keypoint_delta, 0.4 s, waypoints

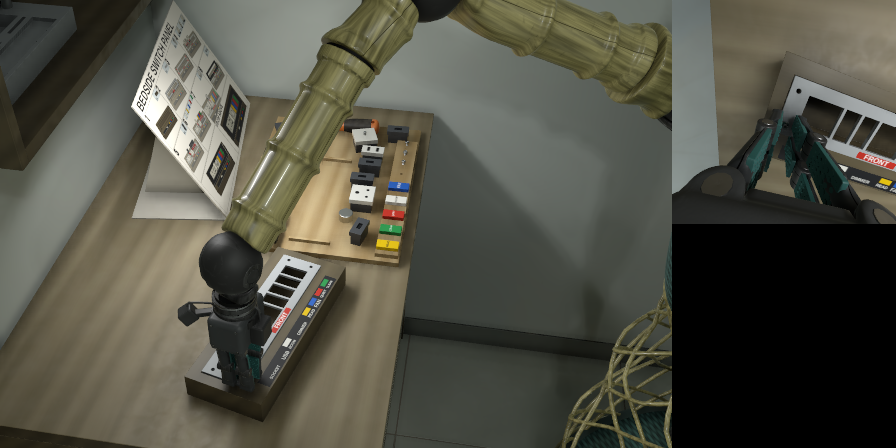R -144 1021 831, -1 100 0, 35 1 94, 16. Base. Camera 1868, 0 65 76, 100 0 0

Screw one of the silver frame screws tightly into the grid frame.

R500500502507500498493500502 B500500500
